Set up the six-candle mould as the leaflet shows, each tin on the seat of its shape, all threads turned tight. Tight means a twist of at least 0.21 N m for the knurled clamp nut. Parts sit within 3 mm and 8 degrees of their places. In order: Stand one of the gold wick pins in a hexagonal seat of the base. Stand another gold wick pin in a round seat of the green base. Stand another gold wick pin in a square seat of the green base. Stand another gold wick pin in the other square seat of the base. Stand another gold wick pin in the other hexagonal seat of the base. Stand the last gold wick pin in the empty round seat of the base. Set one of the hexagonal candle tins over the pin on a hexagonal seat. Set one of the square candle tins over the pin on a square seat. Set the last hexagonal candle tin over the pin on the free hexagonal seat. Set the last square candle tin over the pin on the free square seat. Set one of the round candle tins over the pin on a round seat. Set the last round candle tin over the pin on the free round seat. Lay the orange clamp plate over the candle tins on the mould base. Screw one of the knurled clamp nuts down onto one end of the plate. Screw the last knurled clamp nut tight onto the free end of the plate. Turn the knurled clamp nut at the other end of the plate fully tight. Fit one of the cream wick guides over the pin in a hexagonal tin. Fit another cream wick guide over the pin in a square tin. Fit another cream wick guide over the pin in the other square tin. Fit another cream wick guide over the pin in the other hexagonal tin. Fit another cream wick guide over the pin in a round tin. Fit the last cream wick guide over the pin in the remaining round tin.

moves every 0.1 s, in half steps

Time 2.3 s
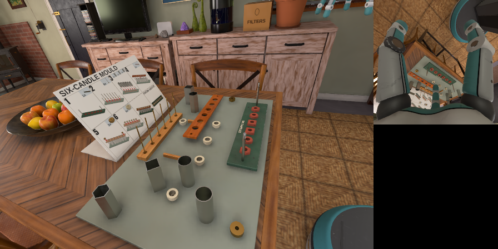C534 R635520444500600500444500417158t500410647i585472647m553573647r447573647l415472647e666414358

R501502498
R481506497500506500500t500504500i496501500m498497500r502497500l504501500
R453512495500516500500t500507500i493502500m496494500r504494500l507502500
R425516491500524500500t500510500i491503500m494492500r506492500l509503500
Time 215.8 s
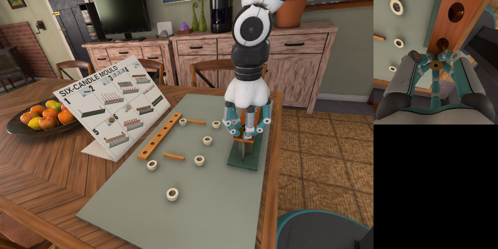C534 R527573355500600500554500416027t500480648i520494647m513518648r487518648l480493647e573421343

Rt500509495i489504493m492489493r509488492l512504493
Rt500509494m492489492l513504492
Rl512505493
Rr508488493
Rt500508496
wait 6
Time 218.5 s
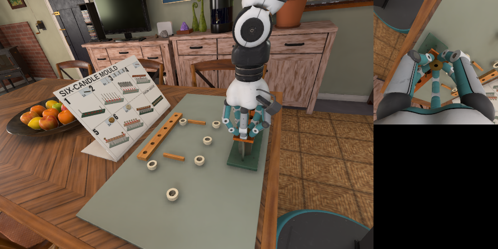C534 R528573355501600500429500570024t500481646i519493646m513516646r488516646l482493646e573422343

R501498503500602500500
R501498503499604502500
R501498503499604502500
R501498503500602500500
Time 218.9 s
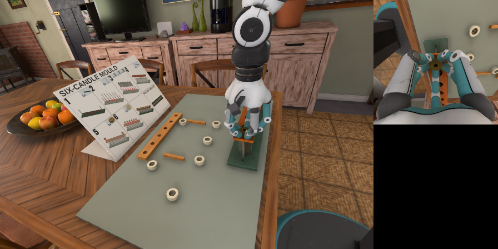C534 R527573355500600499489501599024t500481646i519493646m512516646r488516646l482493646e573422343

R501498503500602500500
R501498503502602501500
R503498504502604501500
R503498504500604500500
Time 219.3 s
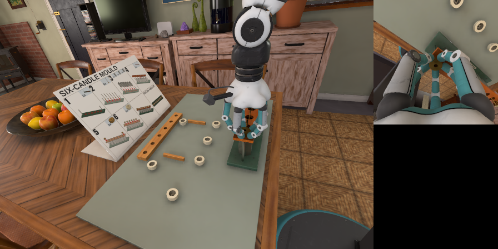C534 R527574355500600500569500573024t500481646i518493646m512516646r488516646l481493646e573422343

R503498504500602500500
R503498504500602500500t500513493i486508492m490487491r509484490l516509490
R503498504500602500500
R503498504500584500500t500507497i492504496m495492496r506491495l509505495
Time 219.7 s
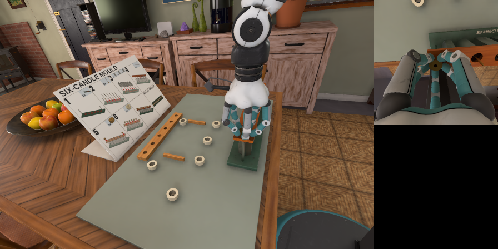C534 R527574355500600499600500506024t500481646i518494646m511517646r487516647l481493646e573422343

R504496502500544500500t500501500i499500500m500499500r501499500l501500500
R504494502t500499500i501499500m501500500r501500500l500499500
R504492502r500500499l500499500
R504490502t500499499i501500499m500500499r500500499l500500499
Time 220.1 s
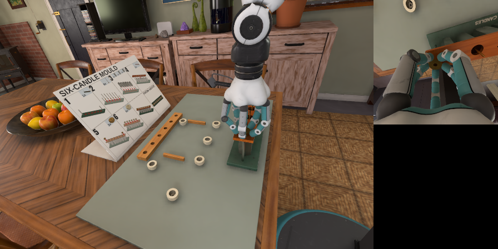C534 R527572355500600499600500495028t500479647i519493646m513518647r486518647l479492647e574421343

R502486501i501500500m500501500r500500499l500500499
R503488499t500496500i504499500m502503500r498502499l497499499
R503494499i503499500
Ri503499500l497500500
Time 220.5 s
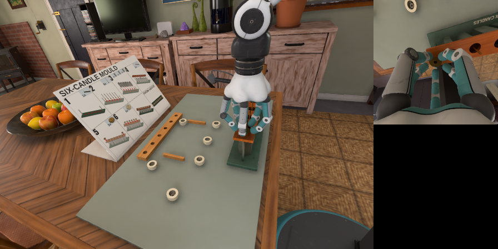C534 R527570355500600500600500495033t500475646i522492646m514520646r485520646l477491646e576420342

Rt500498500i502500501r500501500
Ri502500501r500501500
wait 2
R504502500
R504504500
hold
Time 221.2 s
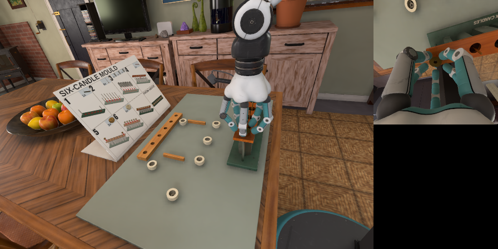C534 R527570355500600500600500495035t500474646i524492646m515521647r484521646l476492646e576420342

hold
R502500501
R502500501500496500500
R502500501500462500500
